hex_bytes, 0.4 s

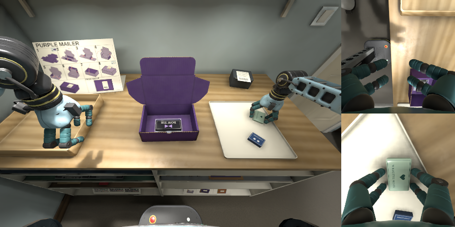R 463 490 410, 0 100 0, 83 0 -56, 52, tips 19 -34 131, 19 35 131, -19 34 131, -19 -35 131. L -269 319 198, 0 100 0, 0 0 100, 36, tips 19 26 111, 19 -26 111, -19 -26 111, -19 26 111. Base. Head 0 49. Camera 511, 0 75 66, 100 0 0

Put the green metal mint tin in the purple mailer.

8038047FC800800800BD48008AA7C58006EE79B8006EC79B80091479C8057FD800800800800AC7800800800800800800800800800800800800800800800800800
